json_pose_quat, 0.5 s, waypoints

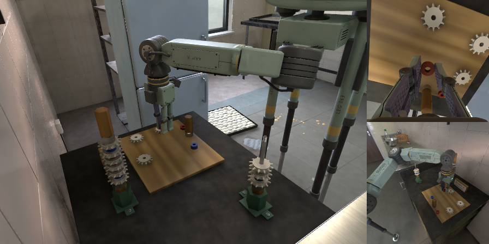R 698 -210 111, 0 0 -100, 7 -100 0, 23. Base. Camera 1101 343 525, -57 -64 -51, -73 69 -5
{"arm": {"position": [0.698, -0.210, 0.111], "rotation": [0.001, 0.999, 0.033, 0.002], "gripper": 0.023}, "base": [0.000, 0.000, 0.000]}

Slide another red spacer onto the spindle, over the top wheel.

{"arm": {"position": [0.678, -0.045, 0.208], "rotation": [0.000, 0.999, 0.032, 0.000], "gripper": 0.017}}
